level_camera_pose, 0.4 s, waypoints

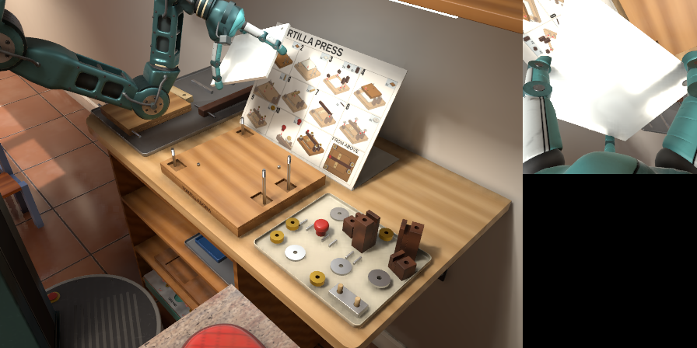R -30 473 1081, 51 84 18, -79 38 49, 148, tips 0 -91 149, 92 53 139, -92 53 139. Base. Camera 723, -1 61 79, 100 1 0
R493618520551584518421538549148t500500500i500500500m500500500 B500500500

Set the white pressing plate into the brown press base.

R493635508537592508422526557148t500505502i484490510m516490510
